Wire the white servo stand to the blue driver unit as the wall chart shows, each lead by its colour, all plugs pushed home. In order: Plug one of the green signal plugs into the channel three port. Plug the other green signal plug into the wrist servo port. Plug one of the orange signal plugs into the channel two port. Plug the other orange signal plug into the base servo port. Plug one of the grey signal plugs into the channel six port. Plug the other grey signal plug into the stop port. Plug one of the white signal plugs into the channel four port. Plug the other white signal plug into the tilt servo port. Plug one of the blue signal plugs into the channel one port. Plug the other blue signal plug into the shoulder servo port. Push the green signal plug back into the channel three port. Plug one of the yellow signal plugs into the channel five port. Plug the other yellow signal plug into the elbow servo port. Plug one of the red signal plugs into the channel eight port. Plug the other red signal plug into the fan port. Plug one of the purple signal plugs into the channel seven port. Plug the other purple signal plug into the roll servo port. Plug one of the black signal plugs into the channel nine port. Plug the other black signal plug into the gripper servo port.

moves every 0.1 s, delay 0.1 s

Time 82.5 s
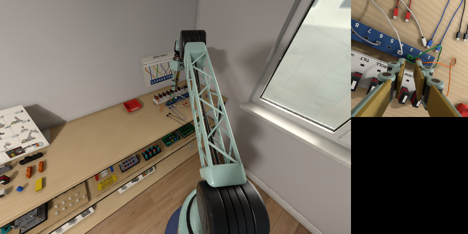C543 R498654512483597481446475420020e521539416

R510499481510491528500
R511500479511492528500
R511503478512493528500
R511507479512495527500
R511511479513497527500
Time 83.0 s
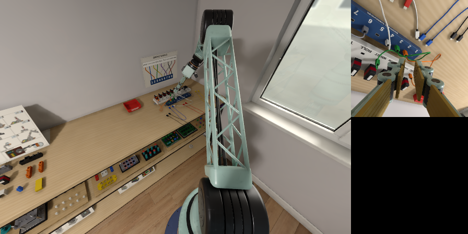C543 R503654502443582493474474407020e544524408

R511513479514498527500
R510519481515500525500
R508526483515502524500
R505531484514503522500
R501533490510503515500
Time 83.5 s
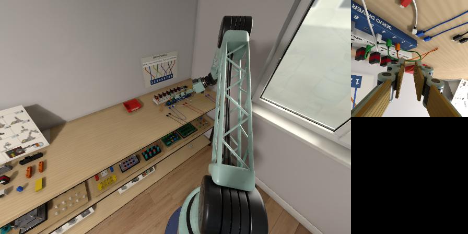C543 R507662491413549509485492402020e564531409

R496532496506502508500
R494525499502501504500
R496515500
R498506500
hold
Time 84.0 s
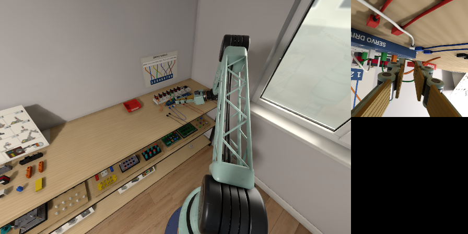C543 R506676488407534517482500402020e569547414

hold
hold
R496505501500499500500
R491510501
R490515502500499500500
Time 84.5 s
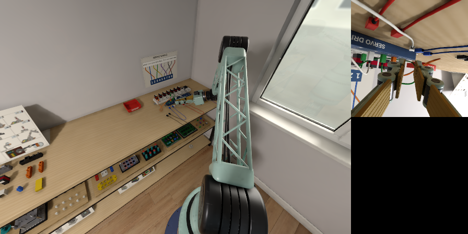C543 R505678489407534516483500402020e569548415

R493515501500499500500
R497513501
R499508500
hold
R500501500
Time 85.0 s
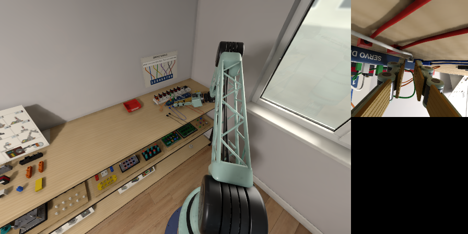C543 R502684489407534515484500401020e567554418

hold
hold
R500500500500500499480
hold
R500500500500500500500
hold
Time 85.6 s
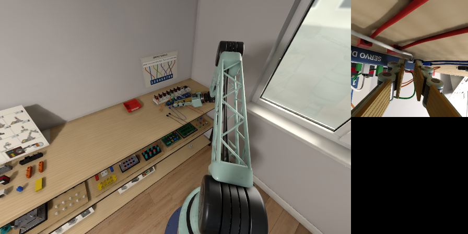C543 R502684489407535515484500401019e567553418

hold
hold
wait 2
R500493500
R500484500
R500469501503498498500
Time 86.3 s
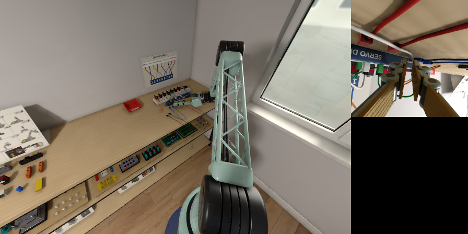C543 R502682489407534515484500401011e567553417

R501457505507494494500
R502455514515484487500
R503461524524476480500
R503473531530471477500
R504481531532471477500
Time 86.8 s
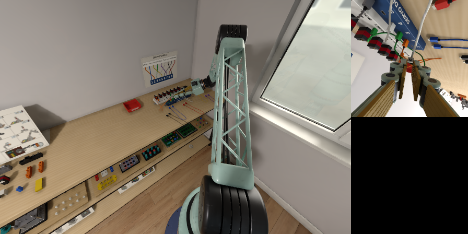C543 R503662496414551503512528405011e562537412

R504488531533471478500
R504493530533470479500
R503497530532469479500
R503500530531469478500
R504501530531468478500
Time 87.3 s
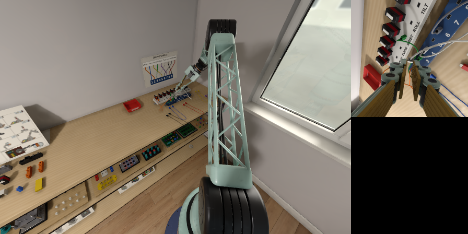C543 R506657512439579498572555457011e549532411

R504503530530467478500
R505507531530467478500
R504510530529467478500
R504514529528468478500
R503519527525471479500
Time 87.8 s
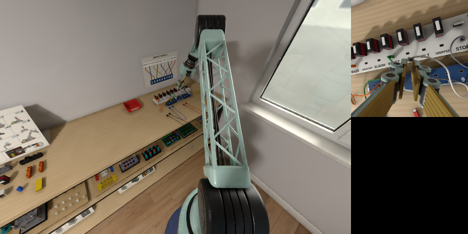C543 R508660526465593512591531527011e536528411

R502525518517481485500
R501528510510490491500
R501524504
R500515501
R500506499501500500500
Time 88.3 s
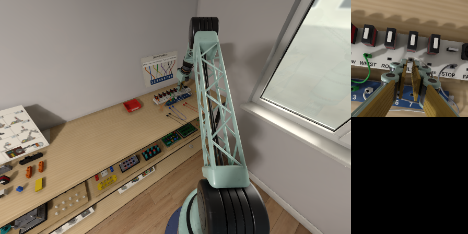C543 R509673534479594528581501559011e529530411

hold
R500501500
hold
hold
hold
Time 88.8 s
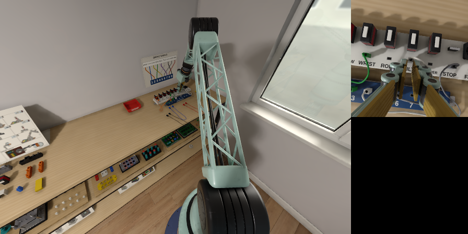C543 R509674534479594528581500559011e529530412

R500502500
R501505500
R501506500
R500504500
R500503500
R500504500
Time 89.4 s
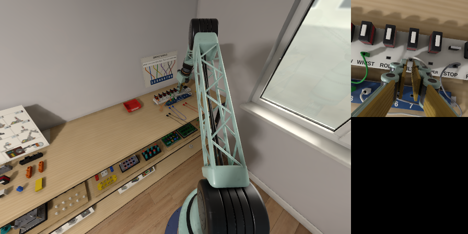C543 R509676534479594528581500559011e529531412

R500506500
R500508500
R500511501
R499512501
R499510500
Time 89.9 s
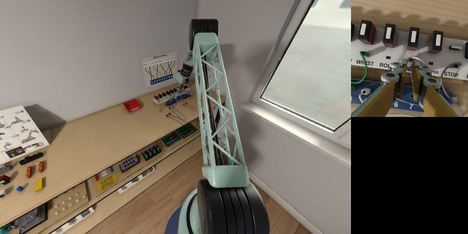C543 R509677535479593529581500559011e530532413

R500507500
hold
hold
R500504500
R500502500499500499510
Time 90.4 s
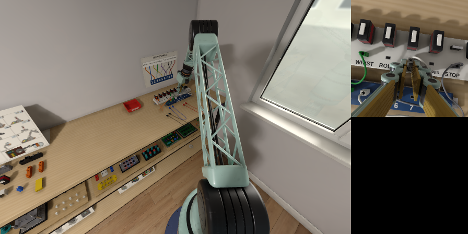C543 R509678535479593529581500559011e530533413

R500501500499500499509
hold
hold
R500499500
R502493498
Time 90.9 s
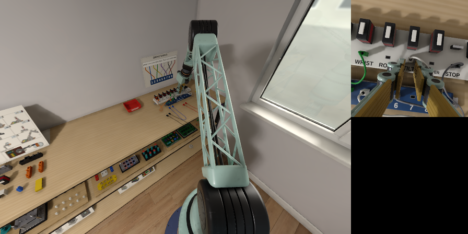C543 R509678534479594528581500559020e529533413

R503485496
R506471491499501501500
R508460486497503503500
R508455479490510509500
R505459473483519517500
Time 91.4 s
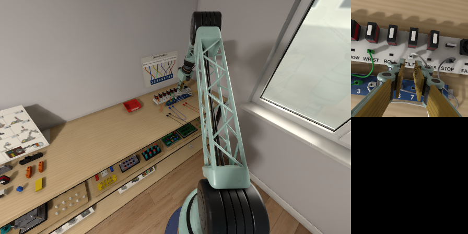C543 R512667531478593528582502557020e531524408

R500474471477525523500
R496487470474528526500
R493495472472530528500
R492497473472531528500
R493498474472531528500
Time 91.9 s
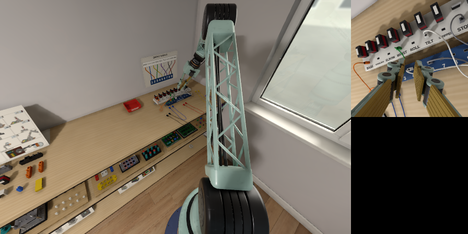C543 R511654515452587510588548506020e544520405

R492500473473531528500
R493500474474532528500
R493500474474533527500
R493502474474534526500
R493503473475534526500
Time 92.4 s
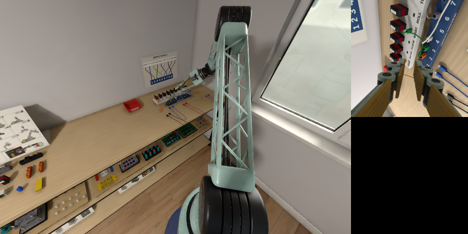C543 R507653502422561515540565436020e557521404

R493506474477533524500
R494509475479533523500
R493512476481531520500
R494515477483529518500
R493518479485528516500
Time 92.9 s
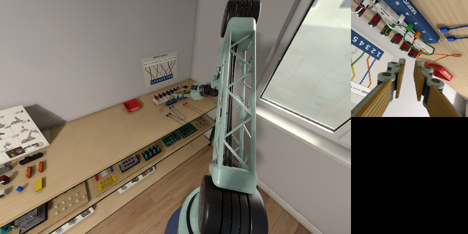C543 R504656489419539544471538412020e561517401

R493523480487527514500
R492527482488526513500
R493530490491520509500
R493530498496511504500
R494525503498504501500
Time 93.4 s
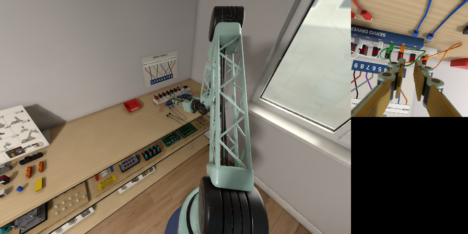C543 R500669479441534573423502437020e549523407

R496516504
R498506501
hold
R499500500
R499500500500500500500
